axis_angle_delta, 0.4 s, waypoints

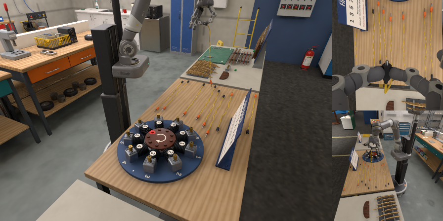R 564 172 1390, 11 -40 -91, -91 32 -25, 6, tips 0 -17 158, 30 95 176, 0 12 160, -30 95 176. Base. Camera 565 -1293 1644, -15 82 -56, 98 18 0

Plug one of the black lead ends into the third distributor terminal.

position: -0.2 0.1 0.1; rotation: -0.06 -0.97 0.22 0.2; gripper: 0.0; thumb: 0.0 1.2 -0.7; index: 0.0 0.0 0.0; middle: 0.0 -1.9 -1.2; ring: 0.0 0.0 0.0
base: 4.4 0.0 -0.1
